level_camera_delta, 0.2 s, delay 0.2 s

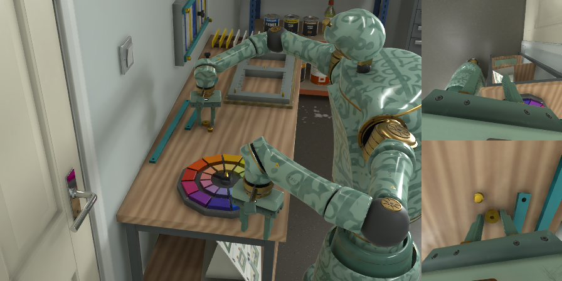R -23 957 1674, 0 100 0, -100 0 -2, 38. L 103 826 925, 0 100 0, -87 0 49, 48. Base. Camera 973, 0 53 85, 100 1 0

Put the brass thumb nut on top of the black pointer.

R500500500500500500478 L500500500 B500500500
